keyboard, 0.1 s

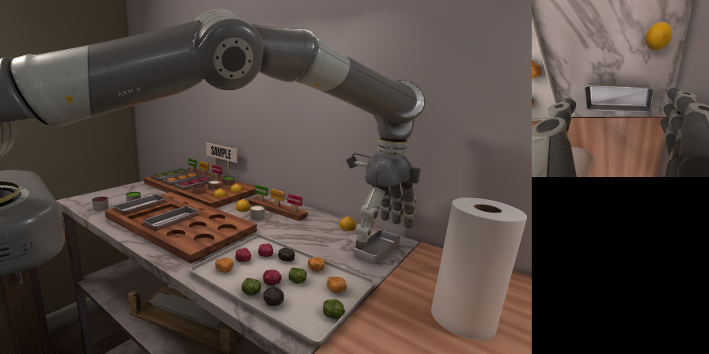R 279 327 734, 0 100 0, 69 0 72, 152, tips 0 -89 176, 30 87 178, 0 87 178, -30 87 178. Base. Camera 392, 1 28 96, 100 -3 0

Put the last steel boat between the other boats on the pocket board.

> a1 f9
